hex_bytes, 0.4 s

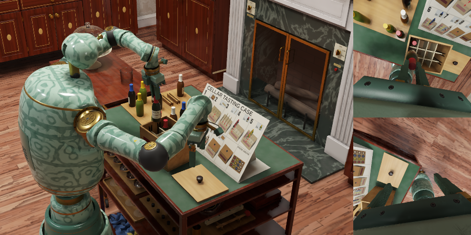R 78 1032 1451, -1 100 0, -34 0 -94, 110. L -93 1006 1869, 9 99 8, 63 0 -78, 18. Base. Camera 2072, 0 51 86, 100 0 0

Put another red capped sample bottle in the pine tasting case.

8008008008008008000007DE821945817810804FFC800800800
